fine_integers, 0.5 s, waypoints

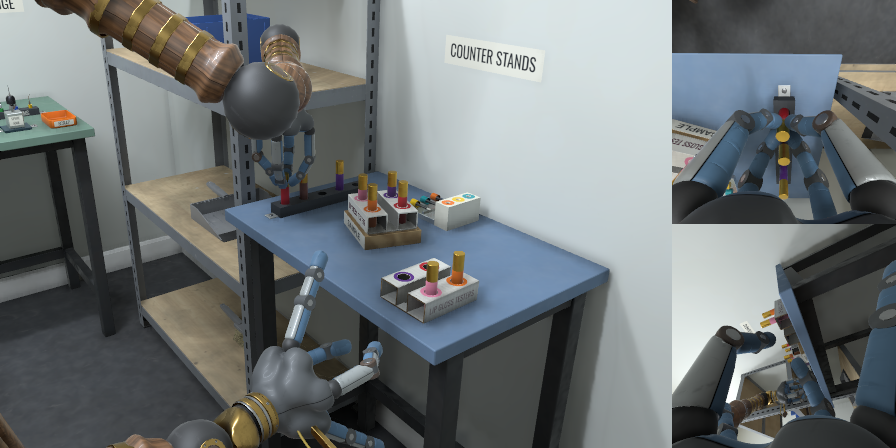R 602 59 819, 65 76 1, -70 60 -37, 40, tips 0 -30 179, 146 0 158, 0 30 179, -146 0 157. L 446 606 882, 0 0 -100, -99 12 0, 13, tips 0 15 178, 17 0 178, 0 -17 178, -15 0 179. Base. Camera 591 -729 1366, -2 91 -40, 100 3 0
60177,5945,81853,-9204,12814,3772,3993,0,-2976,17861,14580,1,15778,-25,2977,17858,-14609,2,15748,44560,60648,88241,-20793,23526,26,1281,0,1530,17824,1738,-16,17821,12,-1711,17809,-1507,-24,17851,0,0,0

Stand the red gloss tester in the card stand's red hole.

60170,5944,81858,-9195,12812,3778,4013,0,-2918,17865,14523,2,15787,-11,2946,17839,-14551,2,15754,44641,60604,93925,-20742,23479,-41,0,0,152,16992,-354,-12,16573,8,387,16573,599,-17,16532,11,10,1
